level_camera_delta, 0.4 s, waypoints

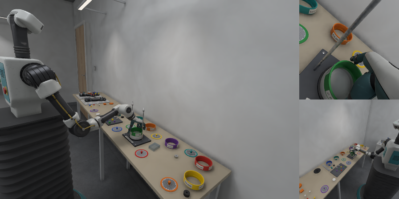R -67 539 1034, 3 100 -1, 80 -2 60, 96, tips 17 -23 119, 22 112 121, 4 114 124, -10 43 56, -21 41 51. Base. Camera 609, 2 26 97, 100 -7 0

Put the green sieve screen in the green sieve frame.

R500486500500500500500t500500500i500501499m501500500r500500500l500499501 B500500500
